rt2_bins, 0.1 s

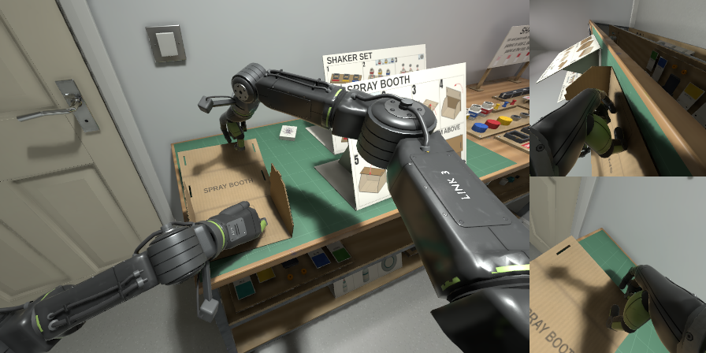R 668 -95 68, -8 -3 -100, 95 30 -9, 20, tips 17 23 107, 16 73 109, 6 44 74, -10 40 66, -22 39 60. L 437 -58 2, 72 1 -70, -4 100 -4, 16, tips 15 -26 104, 17 -70 106, 6 -44 70, -10 -40 62, -22 -39 56. Base. Head -16 41. Camera 104 -24 442, 72 -21 -66, -28 -96 0

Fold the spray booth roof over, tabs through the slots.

0 124 128 136 128 128 128 245 128 128 128 128 128 128 128 128 128 128 128 128 128 128 128 128 128 128 128 128 128 211 128 128 128 128 128 128 128 128 128 128 128 128 128 128 128 128 128 128 128 128
